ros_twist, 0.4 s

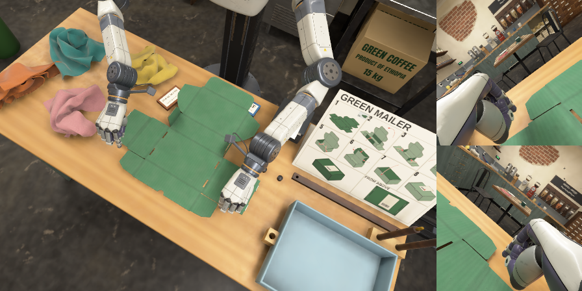R 785 -72 45, 42 15 -89, 87 22 45, 0, tips 21 44 80, 17 48 125, 6 44 74, -10 40 66, -22 38 60. L 809 320 46, 44 -6 -90, -89 11 -44, 0, tips 21 -44 80, 18 -47 124, 6 -43 74, -10 -41 66, -22 -39 60. Base. Camera 1017 343 884, -41 -13 -90, -45 89 7

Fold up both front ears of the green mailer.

right_twist: {linear: {x: 0.004, y: -0.001, z: -0.002}, angular: {x: 0.00, y: 0.00, z: 0.00}}
right_gripper: {position: 0.000}
right_thumb: {thumb_x: 0.000, thumb_y: 0.000, thumb_z: 0.000}
right_index: {index_x: 0.000, index_y: 0.000, index_z: 0.000}
right_middle: {middle_x: 0.000, middle_y: 0.000, middle_z: 0.000}
right_ring: {ring_x: 0.000, ring_y: 0.000, ring_z: 0.000}
right_little: {little_x: 0.000, little_y: 0.000, little_z: 0.000}
left_twist: {linear: {x: 0.004, y: 0.002, z: -0.005}, angular: {x: 0.00, y: -0.01, z: 0.00}}
left_gripper: {position: 0.000}
left_thumb: {thumb_x: 0.000, thumb_y: 0.000, thumb_z: 0.000}
left_index: {index_x: 0.000, index_y: 0.000, index_z: 0.000}
left_middle: {middle_x: 0.000, middle_y: 0.000, middle_z: 0.000}
left_ring: {ring_x: 0.000, ring_y: 0.000, ring_z: 0.000}
left_little: {little_x: 0.000, little_y: 0.000, little_z: 0.000}
cmd_vel: {linear: {x: 0.000, y: 0.000}, angular: {z: 0.000}}
